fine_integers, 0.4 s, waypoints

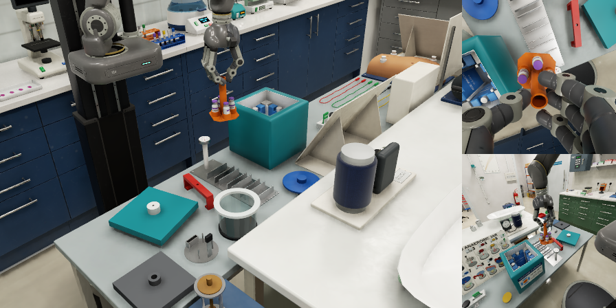R 431 227 366, -1 -5 -100, -33 -94 5, 18, tips 0 -22 176, 30 7 176, 0 20 179, -30 7 176. Camera 1503 -564 868, -68 52 -52, 62 78 -4
43128,22681,36614,30501,-5143,-105,1842,0,-2213,17628,3034,723,17589,0,1959,17949,-3034,748,17592

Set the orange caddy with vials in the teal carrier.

43008,32355,37986,30874,-2121,-58,360,0,-1532,17429,3034,825,17590,0,659,17449,-3034,850,17593
